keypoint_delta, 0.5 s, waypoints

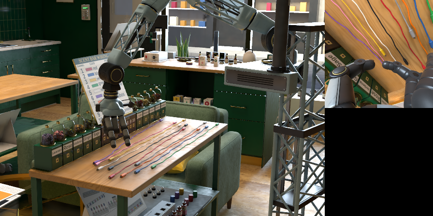R -209 590 2031, -2 100 6, 41 6 -91, 17, tips 0 -22 158, 30 124 157, 0 19 160, -30 124 157. Base. Camera 1569, 0 22 98, 100 -2 0

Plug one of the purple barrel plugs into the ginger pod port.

R476512500474502441512494462t500500500i500501500m500501500r500501500 B500500500
